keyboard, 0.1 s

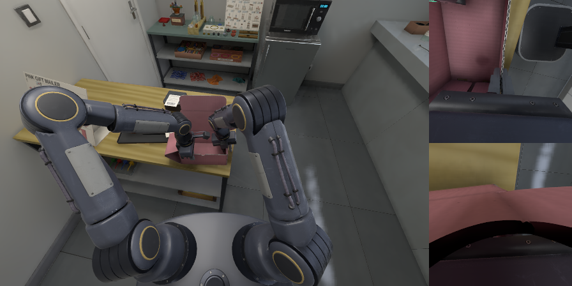R 66 690 454, 21 98 0, 98 -21 -2, 24. L -103 643 382, 10 100 -2, -2 -1 -100, 2. Base. Head 0 54. Camera 718, 0 81 58, 100 0 0

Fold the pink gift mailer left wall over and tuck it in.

R> x3 L> x2
